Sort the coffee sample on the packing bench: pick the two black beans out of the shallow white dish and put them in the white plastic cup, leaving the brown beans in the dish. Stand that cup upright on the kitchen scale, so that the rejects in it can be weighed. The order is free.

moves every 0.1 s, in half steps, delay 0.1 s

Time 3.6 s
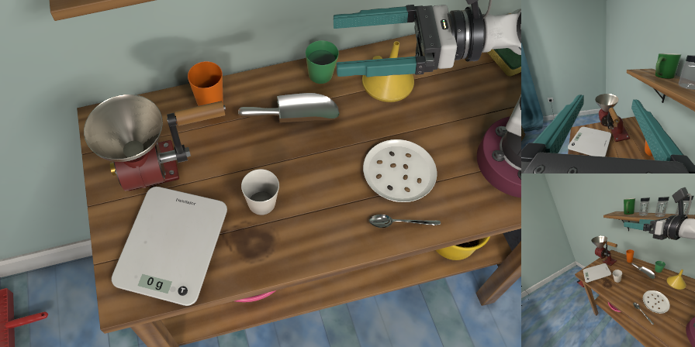C559 R521645388400509503504508600080

hold
R500508497500500497500
R500524493504500492500
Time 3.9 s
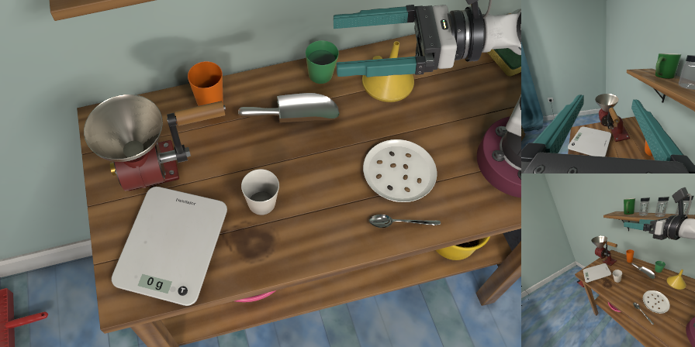C559 R521645388400509503504508600080

R501546487507498485500
R504566482509496476460
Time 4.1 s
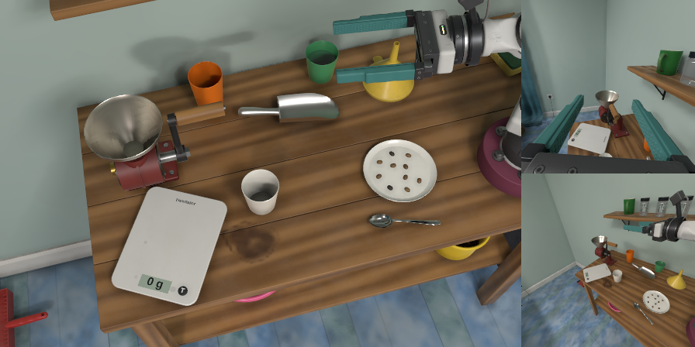C559 R521649387401513503504506600080

R507578480511494472460
R509586478515490469460
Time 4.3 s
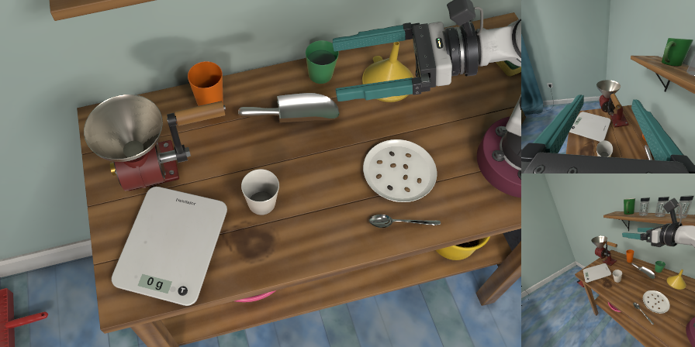C559 R521657385403522502503502600075

R510586480518488470460
R513584483516488471466
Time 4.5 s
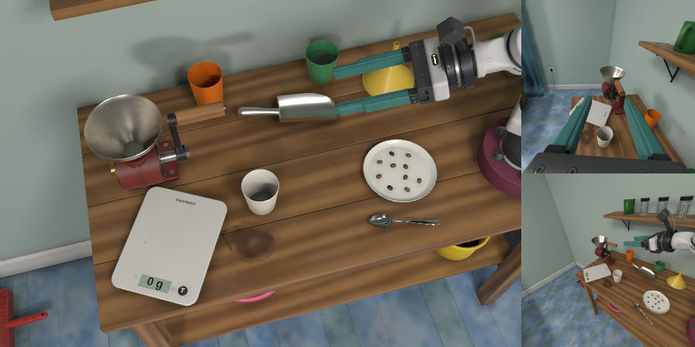C559 R522666382406533500499496600046

R514580485516486471500
R515576487516484471500
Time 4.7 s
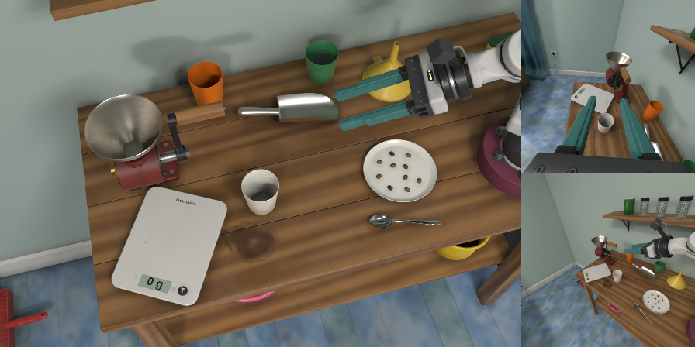C559 R524675381410543498493490599032

R517574490515482474500
R517572493515480474500
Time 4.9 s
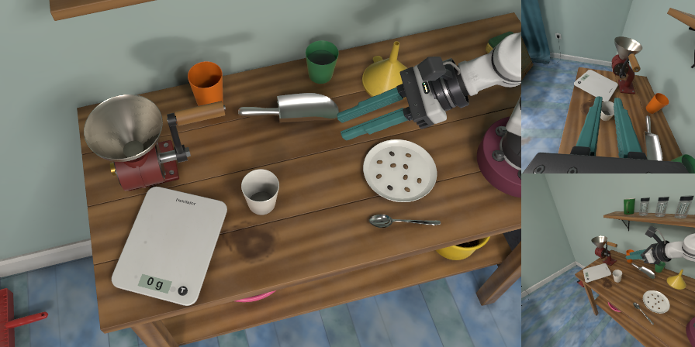C559 R526685379416554495483484597019

R518568497514478475500
R519564499512476476500
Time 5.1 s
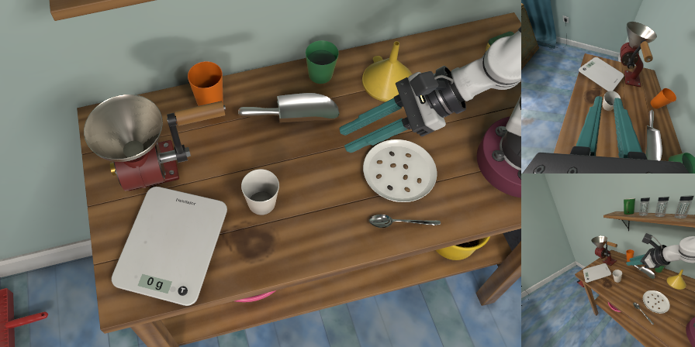C559 R527691378421561492476481595019

R518562501511474477500
R518560504509472478500
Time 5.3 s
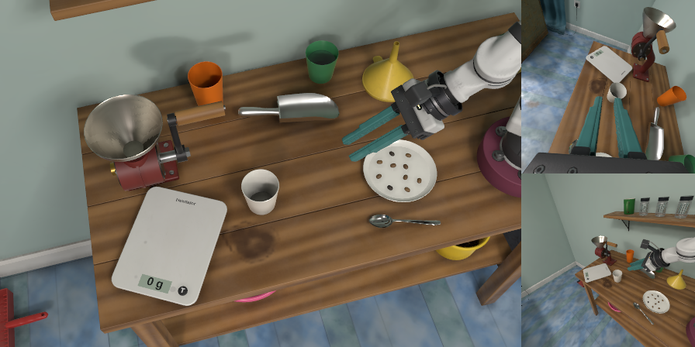C559 R530700378429569487463479591019

R523556508507472480500
R525552511506472481500
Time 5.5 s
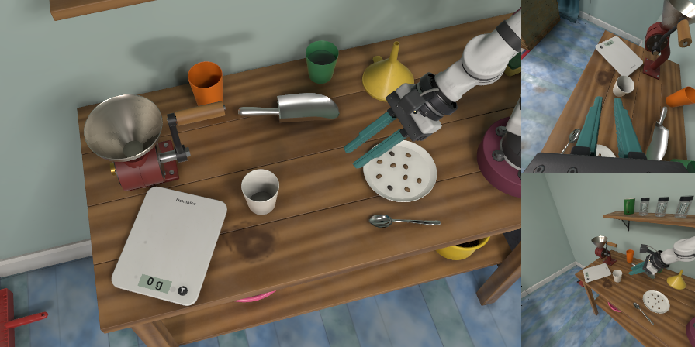C559 R532704379434574483454480587019

R528552514504470482500
R529552516505468484500
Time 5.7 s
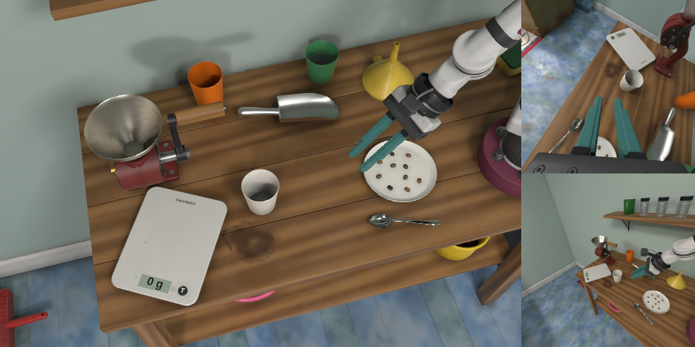C559 R535710380442578477444482581019

R530552518505468484500
R533554521503470483500
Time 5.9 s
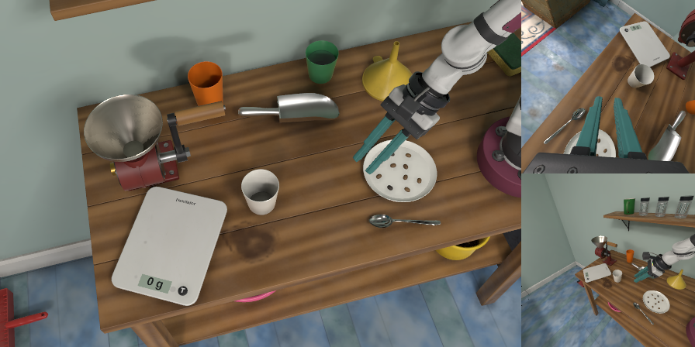C559 R538715382450582472433484573019

R536556526504470485500
R539558529504468485500
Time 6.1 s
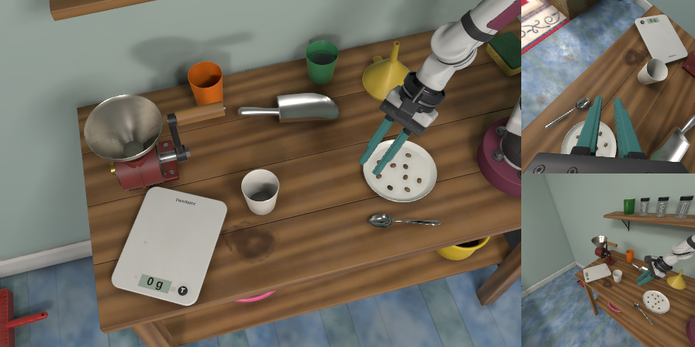C559 R542721384459585467424488564019

R540560530504468485500
R542564534505468486500
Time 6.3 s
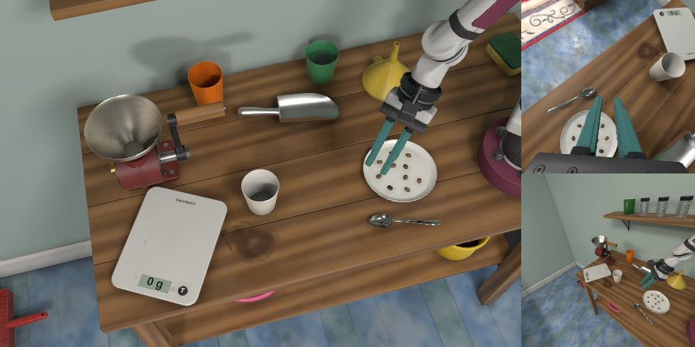C559 R547729388470588463415493551019

R543566535506468488500
R543566535505470489500
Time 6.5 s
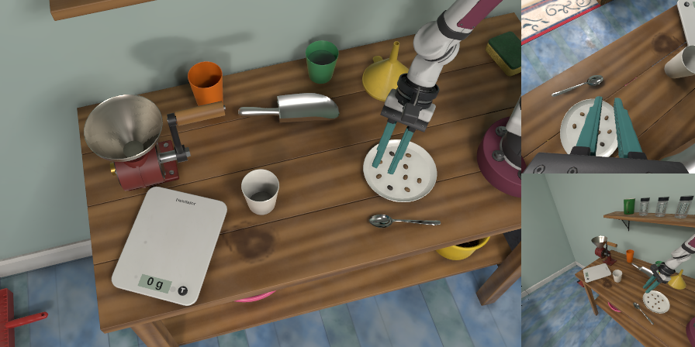C559 R551735391476589461410495543019

R537556530505476489500
R527540520504484492500
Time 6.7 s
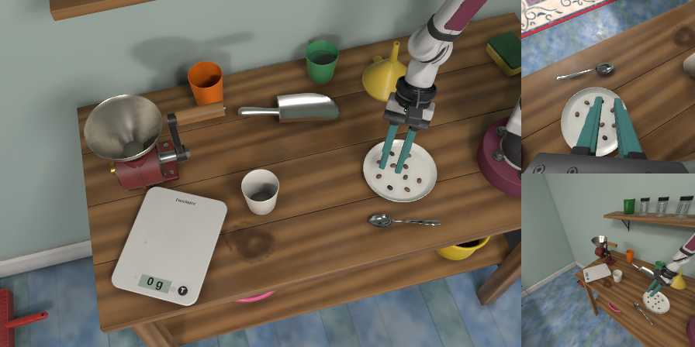C559 R555742395484590460406498533019

R515524511505490496500
R506510505
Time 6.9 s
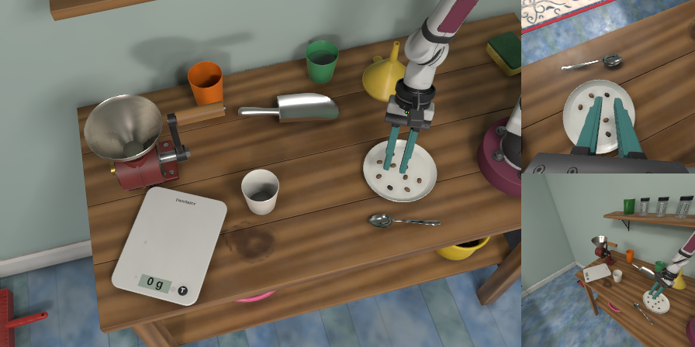C559 R558746397489591460404500527019

hold
hold
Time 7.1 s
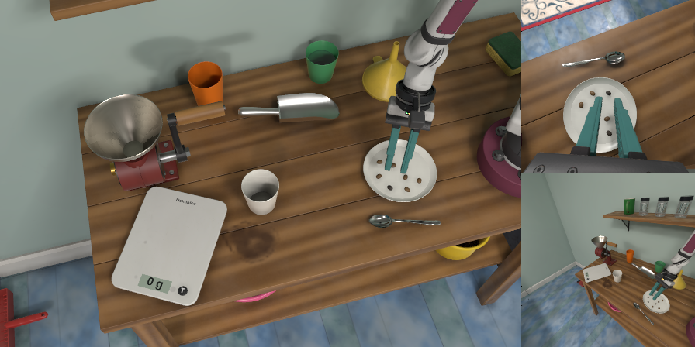C559 R558746397489591461404500527019

R499502498
R496514491500496500500
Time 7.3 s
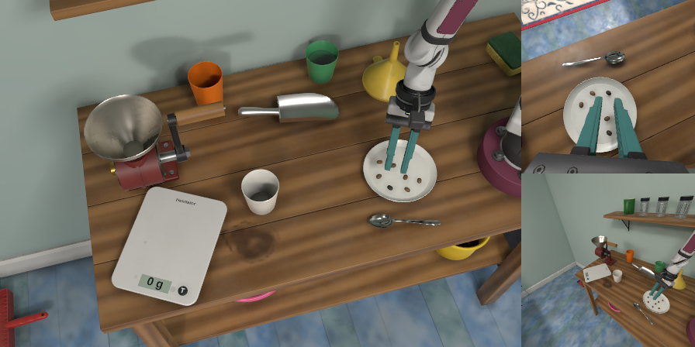C559 R558746397489591461404500527019

R493526483500494500500
R492536479500494500500
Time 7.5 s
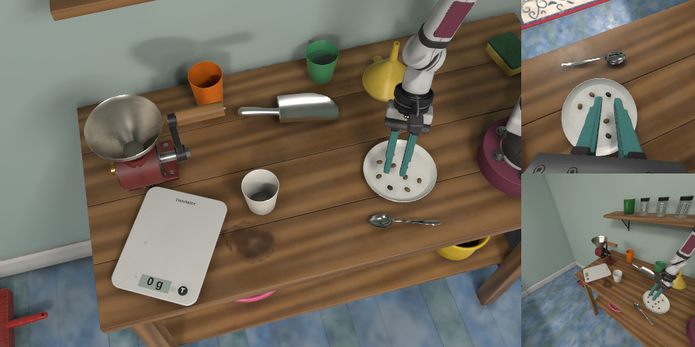C559 R557749395490591461403500524019

R495540479
R497532485500498500500
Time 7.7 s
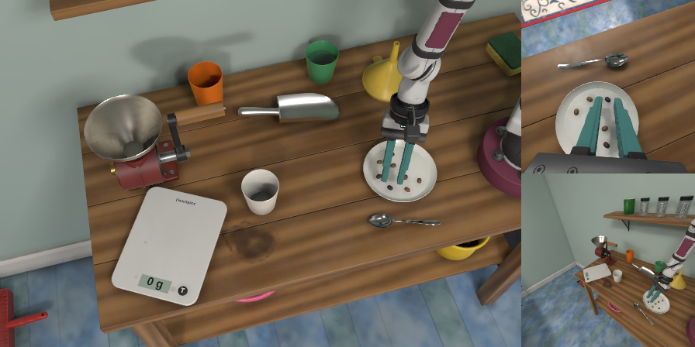C559 R557754393491591461403500523019

R497520492
R498508497
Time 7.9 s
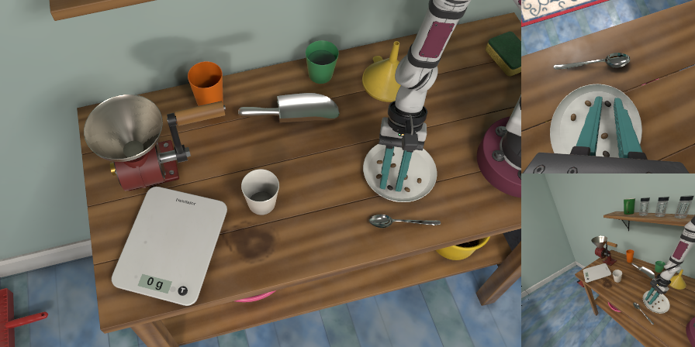C559 R556756392491591461402500522019

hold
hold
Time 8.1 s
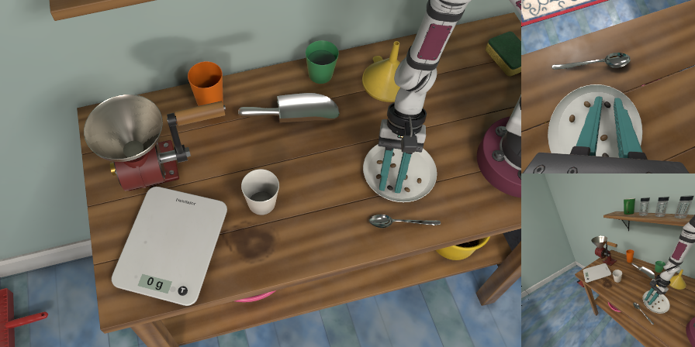C559 R556756392491591461403500522019

hold
R500500500500500500497
hold
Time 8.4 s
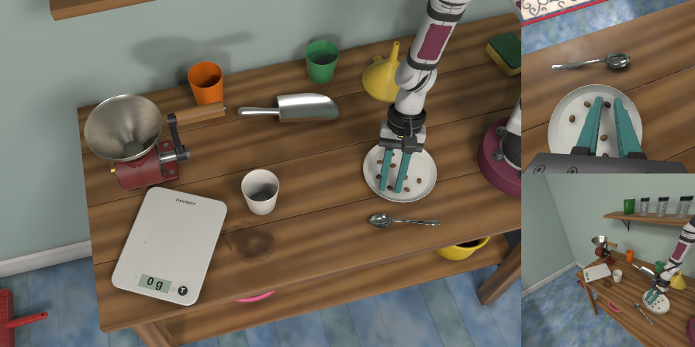C559 R556756391491591461403500522019

hold
R500500500500500500497
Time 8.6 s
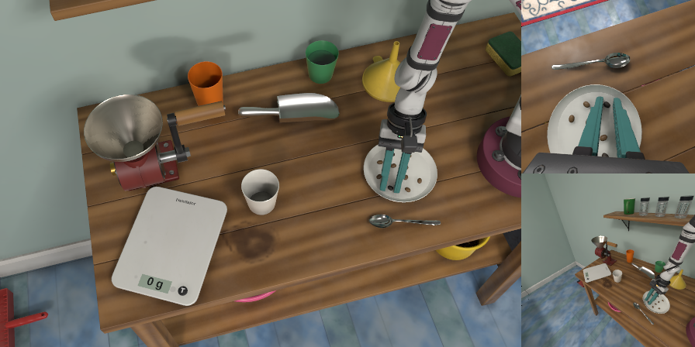C559 R556756392491591461403500522016

hold
R500500500500500500497
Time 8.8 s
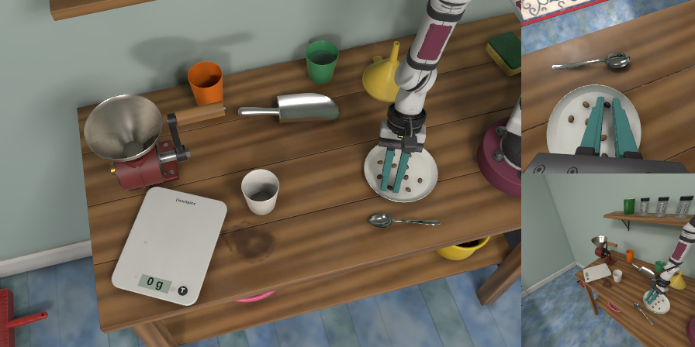C559 R556756392491591461403500522013

hold
R500502500500500500497
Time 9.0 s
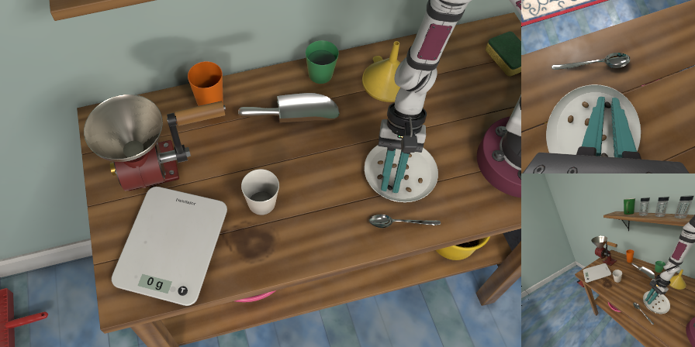C559 R556756392491591461403500522011

hold
hold
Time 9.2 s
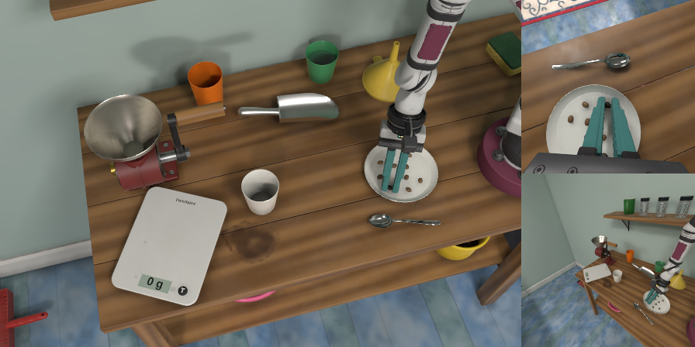C559 R556756392491591461402500522010

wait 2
R500486500
R496470498
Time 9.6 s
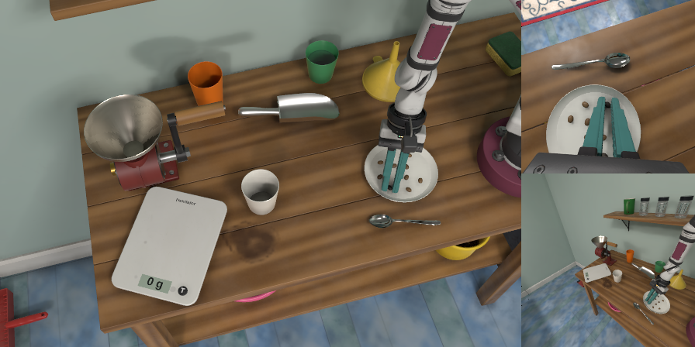C559 R556756392491591460403500522009

R480460497500504500500
R459456495500510500500
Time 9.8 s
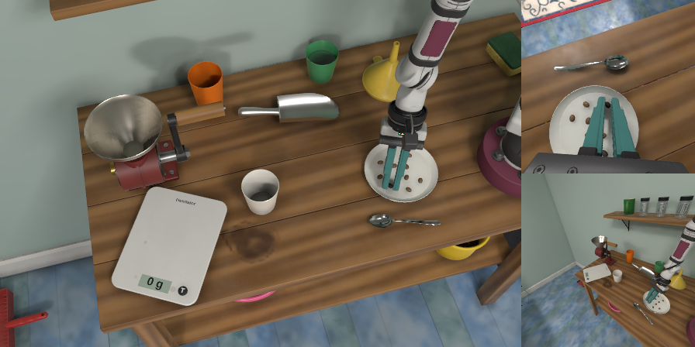C559 R555752391491591461403500523009

R432458493502518499500
R408462490502522499500
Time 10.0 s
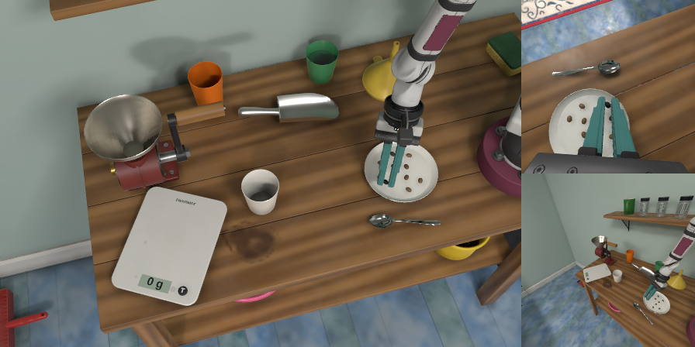C559 R552748391490592461403500526009

R398464490500524500500
R397466491500526500500
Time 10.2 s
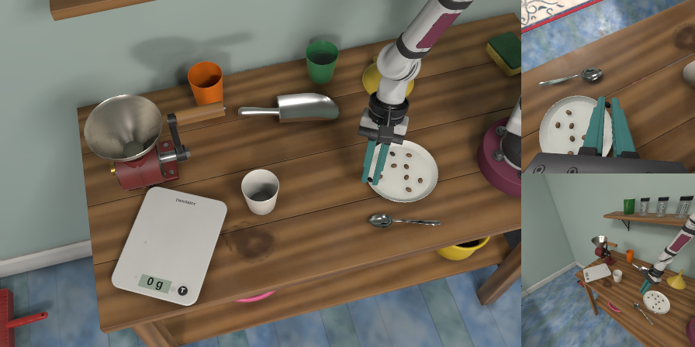C559 R539743390487592463407500536009

R394466491503528500500
R394466491503528500500
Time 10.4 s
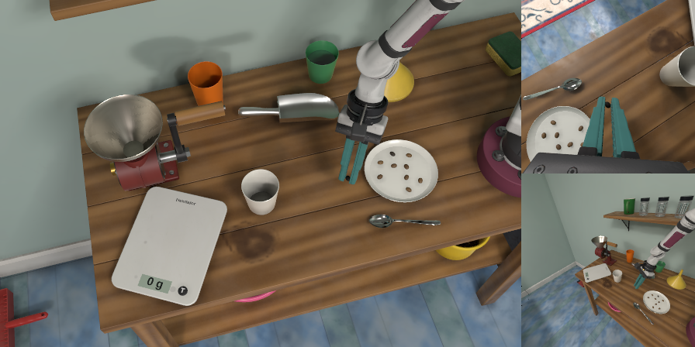C559 R531740389484592465409501542009

R396472490504526499500
R396480490506522498500
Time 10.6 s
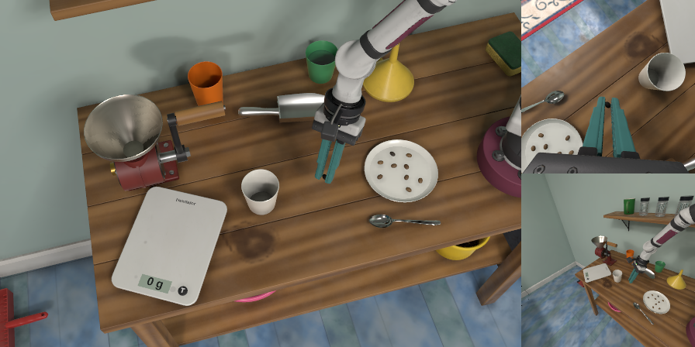C559 R519736388482593468414501551009

R397490491509520496500
R404498491510518493500
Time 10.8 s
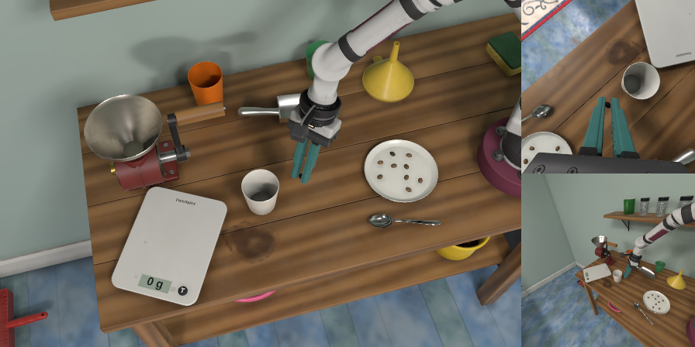C559 R508734388481594472419501558009

R428502493508514494500
R452504496506510498500
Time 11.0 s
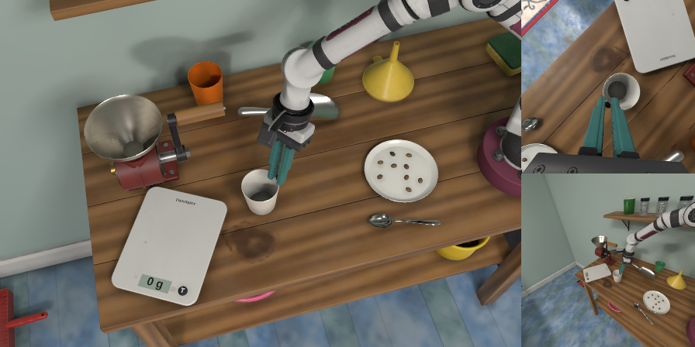C559 R497734387483596477423501563009

R474504499
hold
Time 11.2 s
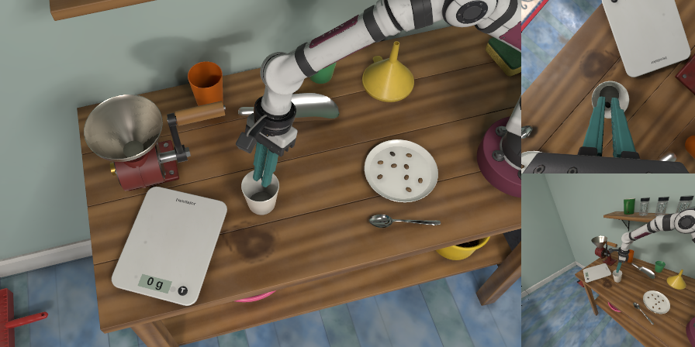C559 R492734386483597481425500566009

hold
hold
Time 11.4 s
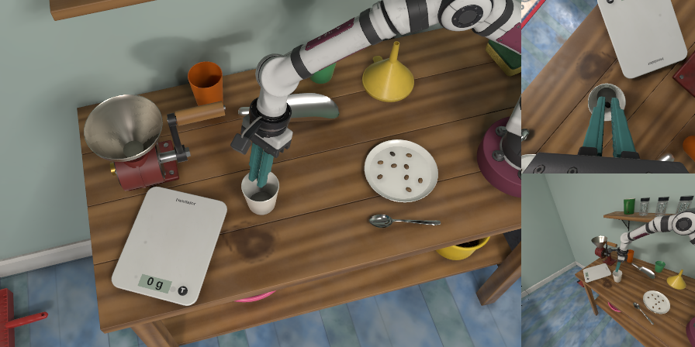C559 R491734386483597481425500567009

R500516497
R500536497
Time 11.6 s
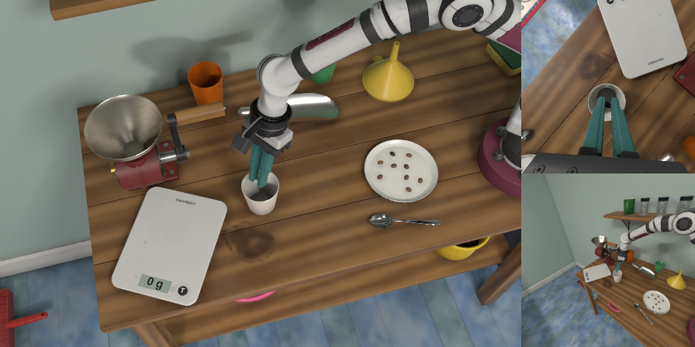C559 R491734386482597481425500567009

R502552499
R500562500
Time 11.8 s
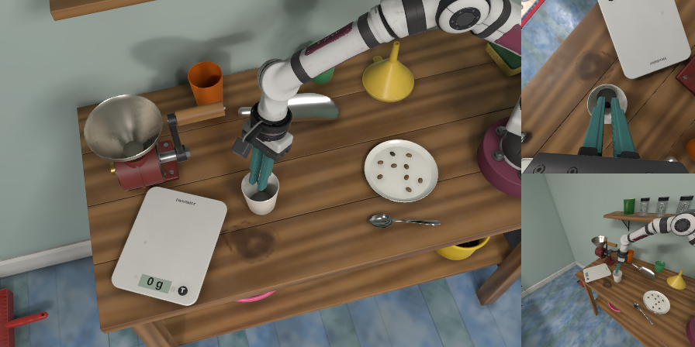C559 R491738386483597481425500567009

R500566500
R500560500
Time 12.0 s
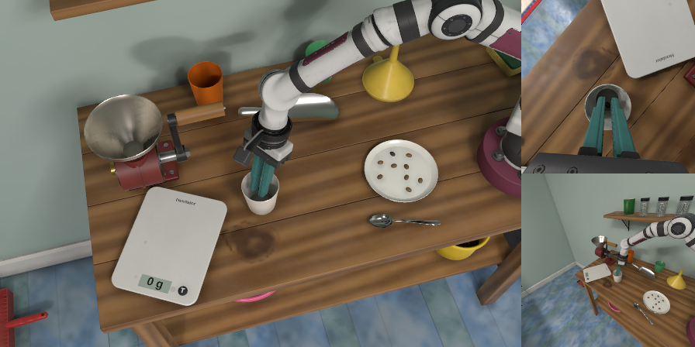C559 R491747386483597481425500567009

R500546500
R500530500500500500506
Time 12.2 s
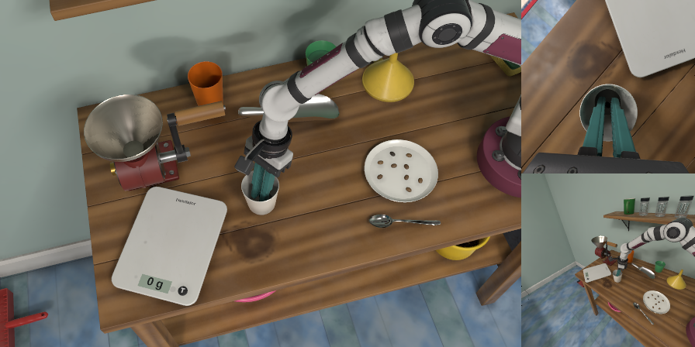C559 R491752386483597481425500566009

R500514500
hold
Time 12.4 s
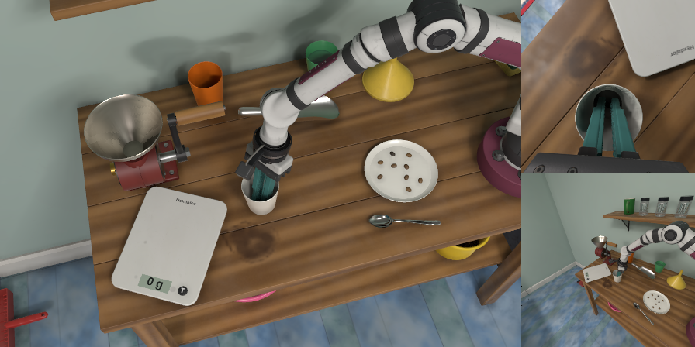C559 R491755386483597480425500566009

hold
R500500500
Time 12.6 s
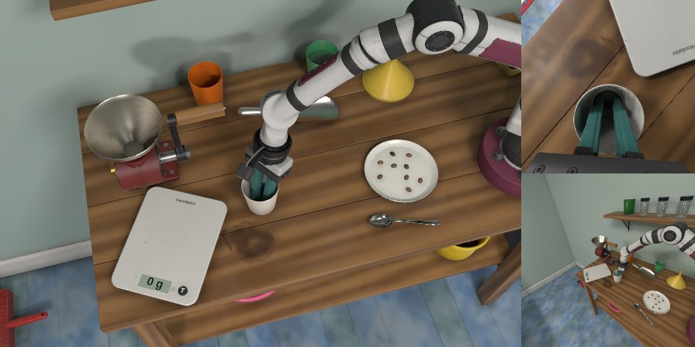C559 R491756386483597480425500566015

hold
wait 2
R500484500
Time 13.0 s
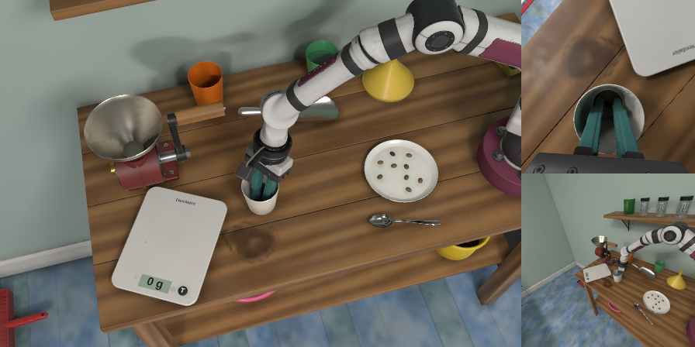C559 R491756386483597481425500566015

R500466500
R500444500
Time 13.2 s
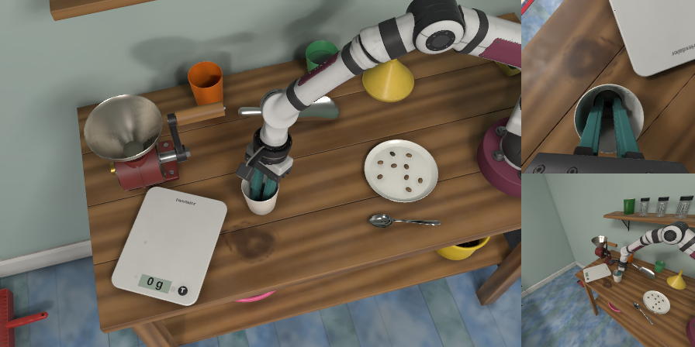C559 R491754386483597481425500567015

R500426500
R503420500
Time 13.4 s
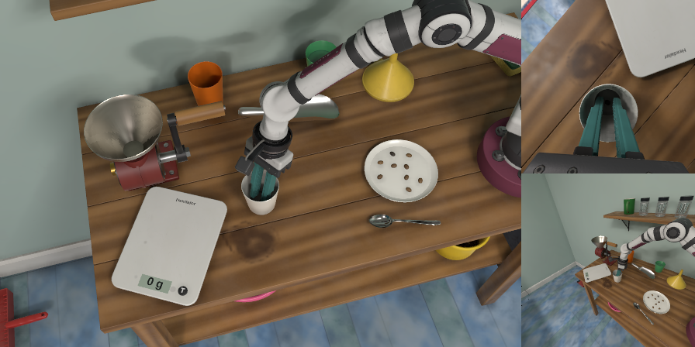C559 R491749386483597481425500567015

R510424503
R529444513495496504500
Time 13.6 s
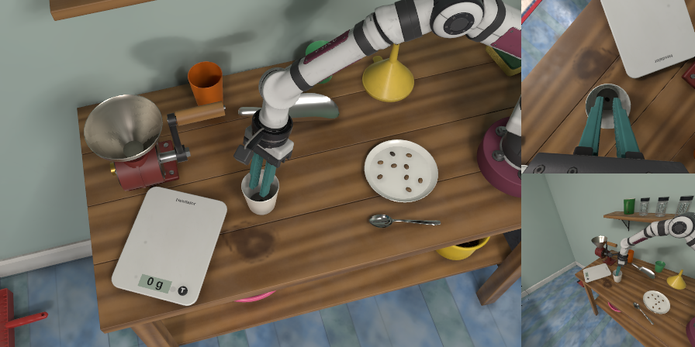C559 R491738386482596481425500567015

R553468521492492506500
R572490531490490507500
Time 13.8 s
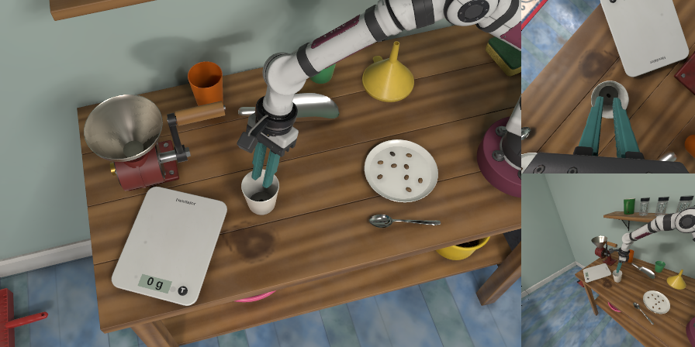C559 R494733387481596479425500566015

R586504536490488507503
R591514540492486503500
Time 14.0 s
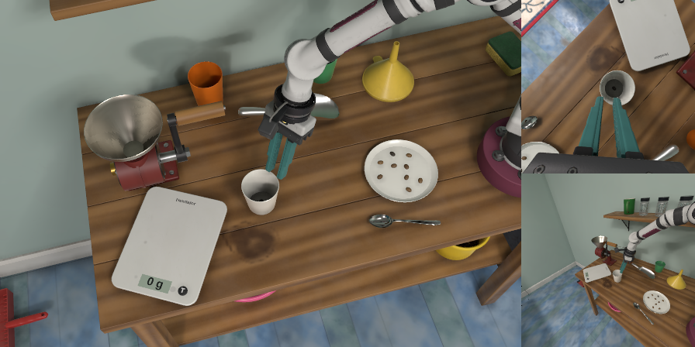C559 R502731390479594475422499563015

R592520541496486501500
R595524542499486498500
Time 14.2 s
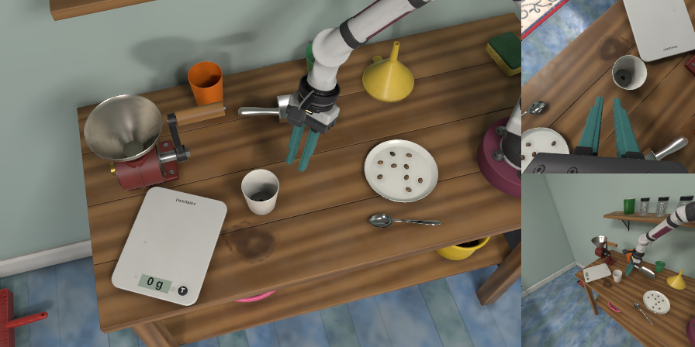C559 R512732395478593471419499559019

R595526542502484496500
R595528542503484498500
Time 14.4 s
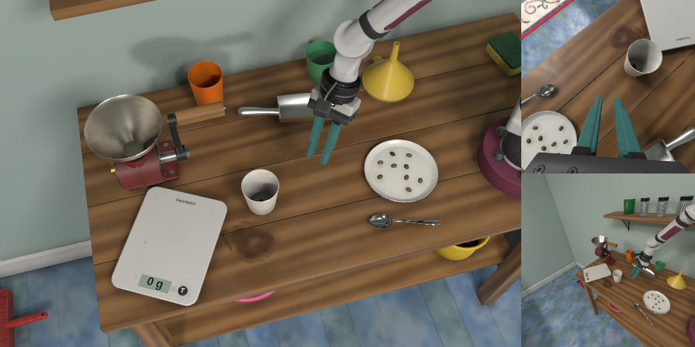C559 R524735400479593469416499554018

R595528542503486498500
R595528542502486496500
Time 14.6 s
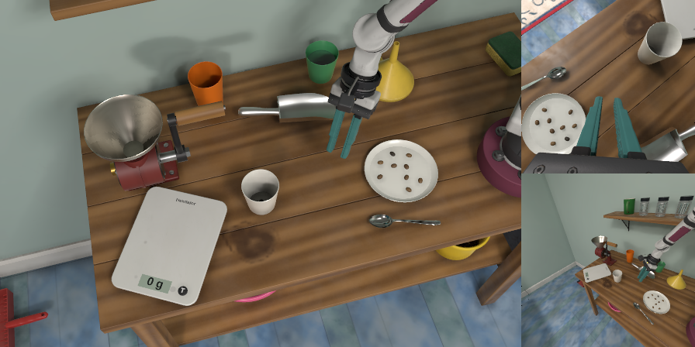C559 R535738404481593468413499549018

R592528541504484495500
R588526539505486496500
